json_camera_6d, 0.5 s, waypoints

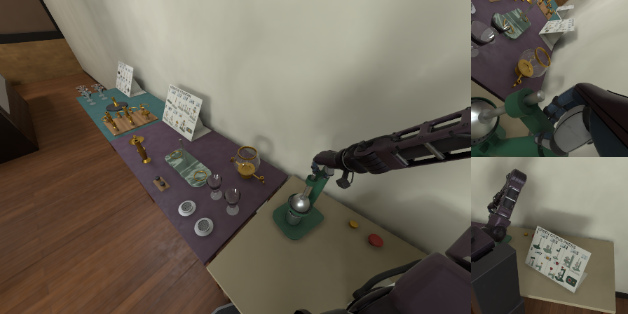R 288 56 560, 21 61 76, -54 -58 61, 11, tips 13 24 104, 21 48 105, 6 48 106, -9 36 47, -18 35 43. Base. Head -14 43. Camera 708, 0 -73 -68
{"arm": {"position": [0.288, 0.056, 0.560], "rotation": [-0.816, 0.540, -0.205, -0.538, -0.580, 0.612], "gripper": 0.011, "thumb": [0.013, 0.024, 0.104], "index": [0.021, 0.048, 0.105], "middle": [0.006, 0.048, 0.106], "ring": [-0.009, 0.036, 0.047], "little": [-0.018, 0.035, 0.043]}, "base": [0.000, 0.000, 0.000], "head": [-0.250, 0.750]}

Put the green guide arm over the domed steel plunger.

{"arm": {"position": [0.287, 0.064, 0.567], "rotation": [-0.807, 0.562, -0.180, -0.538, -0.574, 0.617], "gripper": 0.000, "thumb": [0.018, 0.063, 0.083], "index": [0.016, 0.029, 0.096], "middle": [0.004, 0.027, 0.093], "ring": [-0.009, 0.036, 0.046], "little": [-0.018, 0.035, 0.043]}, "base": [0.000, 0.000, 0.000], "head": [-0.249, 0.750]}
